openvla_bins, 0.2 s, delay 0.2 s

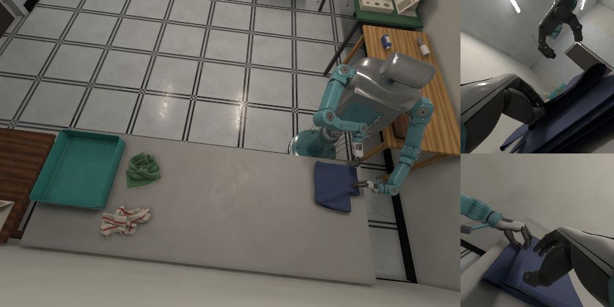R 803 54 1398, 8 69 72, -18 72 -67, 49, tips 15 15 124, 22 79 125, 4 79 125. L 805 206 1414, -84 13 53, 54 37 76, 1, tips 15 -39 123, 20 -54 124, 4 -55 124. Base. Camera 2195, 6 -38 -92

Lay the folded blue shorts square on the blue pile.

128 128 128 128 128 128 131 128 128 128 128 128 128 128 128 128 133 128 128 128 128 128 0 128 128 128 128 128 128 128 128 128 128 128 128
